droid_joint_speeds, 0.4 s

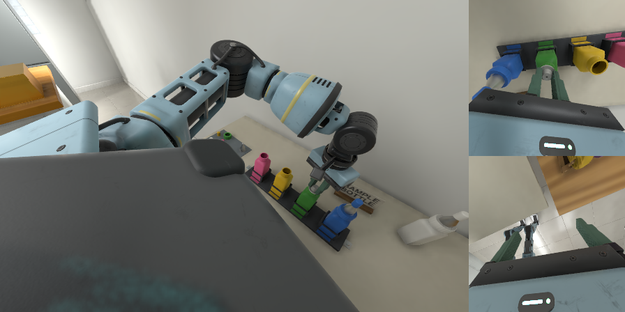R joints 122 80 -86 129 -80 100 -130, 352 -363 251, 0 -1 -100, 0 -100 1, 110. L joints 123 35 -109 104 96 -76 59, 481 159 149, 0 1 -100, 13 99 1, 19. Torso joints 447. Base. Head 58 47. Camera 132 68 561, 36 59 -73, 85 -52 0

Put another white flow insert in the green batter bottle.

[0.00, 0.00, 0.00, 0.00, 0.00, 0.00, 0.00, 0.00, 0.00, 0.00, 0.00, -0.01, 0.00, 0.00, 0.00, 0.71, 0.000, 0.000, 0.000, 0.000, 0.00, 0.00]
